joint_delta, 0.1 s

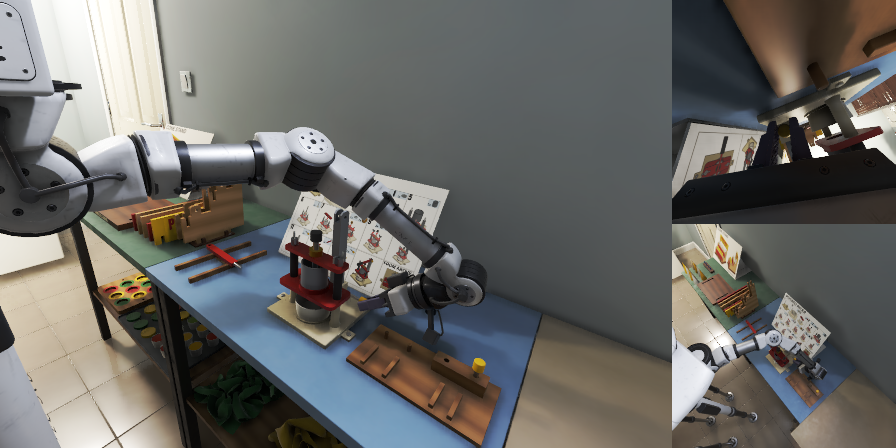R joints 25 93 127 69 -100 -112 21, 625 -303 32, 10 82 -57, -96 23 17, 16. Torso joints 643. Base. Camera 66 -458 456, 85 37 -38, 42 -91 6

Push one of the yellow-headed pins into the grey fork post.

R496500502504501497502484
